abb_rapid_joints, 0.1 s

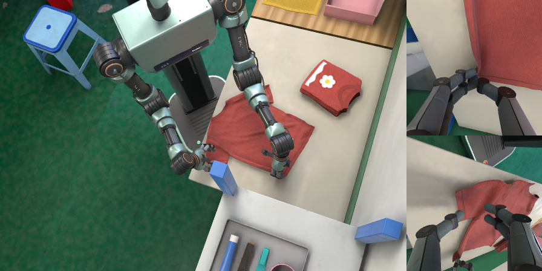R joints 9 -9 97 21 -112 -143, 430 -76 54, -14 47 -87, -85 39 35, 36, tips 0 -27 145, 12 26 146, -12 26 146. L joints 30 -7 69 2 -85 -56, 629 149 48, 23 -14 -96, -49 84 -24, 0, tips 0 1 142, 12 -5 146, -12 0 144. Torso joints 745. Base. Camera 908 -46 1695, -33 -1 -94, 42 89 -16
T_ROB_R: MoveAbsJ [8.7,-9.3,96.6,20.7,-111.6,-142.7], vmax, fine, tool0;
T_ROB_R: g_MoveTo 35.7;
T_ROB_R: Set_thumb [0.0,-27.0,145.3];
T_ROB_R: Set_index [11.5,25.8,146.3];
T_ROB_R: Set_middle [-11.5,25.8,146.4];
T_ROB_L: MoveAbsJ [30.4,-6.9,68.6,1.6,-85.2,-55.9], vmax, fine, tool0;
T_ROB_L: g_MoveTo 0.0;
T_ROB_L: Set_thumb [0.0,0.7,141.8];
T_ROB_L: Set_index [11.5,-4.7,146.0];
T_ROB_L: Set_middle [-11.5,-0.3,144.1];
Set_torso [744.7];
Set_base [0.0,0.0,0.0];

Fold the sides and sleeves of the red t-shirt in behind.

T_ROB_R: g_MoveTo 35.8;
T_ROB_R: Set_thumb [0.0,-27.2,145.2];
T_ROB_R: Set_index [11.5,25.9,146.2];
T_ROB_R: Set_middle [-11.5,25.9,146.3];
T_ROB_L: MoveAbsJ [30.4,-6.9,68.6,1.5,-85.2,-55.9], vmax, fine, tool0;
T_ROB_L: Set_thumb [0.0,-15.1,131.9];
T_ROB_L: Set_index [11.5,13.2,136.0];
T_ROB_L: Set_middle [-11.5,12.4,137.0];
Set_base [-0.2,-0.1,0.0];
